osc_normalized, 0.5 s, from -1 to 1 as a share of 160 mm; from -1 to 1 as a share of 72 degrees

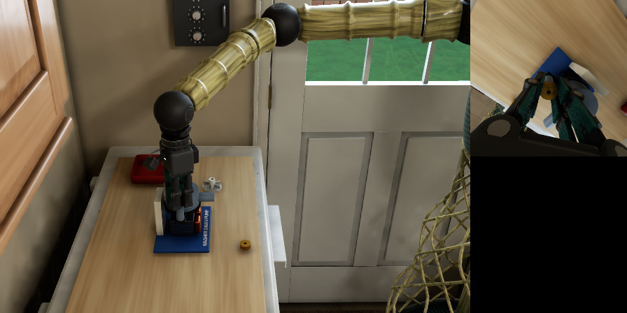R 905 -142 1013, 0 0 -100, 10 -100 0, 23. Base. Camera 1138 869 1738, -30 -81 -51, -94 35 0

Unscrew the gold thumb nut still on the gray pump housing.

[-0.001, 0.005, 0.005, -0.001, -0.002, -0.398, 0.33, 0.000, 0.000, 0.000]
